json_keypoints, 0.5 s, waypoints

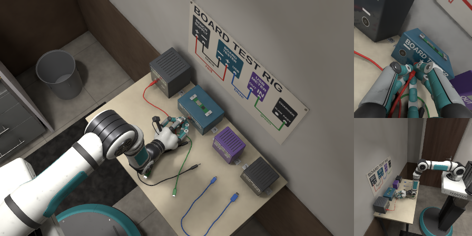R 682 179 40, 90 31 -31, 22 -93 -30, 6, tips 0 -13 146, 13 -5 146, 7 8 145, -5 8 145, -10 -3 144. Base. Camera 384 -274 1369, 20 33 -92, 85 -53 -1
{"arm": {"points": [574.3, 141.6, 76.6, 679.2, 191.2, 43.4, 685.0, 167.1, 35.7], "thumb": [0.0, -12.7, 145.7], "index": [13.5, -4.6, 146.3], "middle": [6.8, 8.2, 145.0], "ring": [-5.5, 8.0, 145.0], "little": [-9.5, -3.2, 144.3]}, "base": [0.0, 0.0, 0.000]}

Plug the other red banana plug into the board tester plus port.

{"arm": {"points": [575.4, 143.0, 82.4, 681.1, 189.7, 48.5, 685.5, 171.2, 42.5], "thumb": [0.0, -2.7, 139.7], "index": [-3.4, 1.3, 135.6], "middle": [-2.2, -2.7, 136.1], "ring": [2.5, -3.9, 136.0], "little": [3.6, 0.7, 136.3]}, "base": [0.1, -0.1, 0.000]}
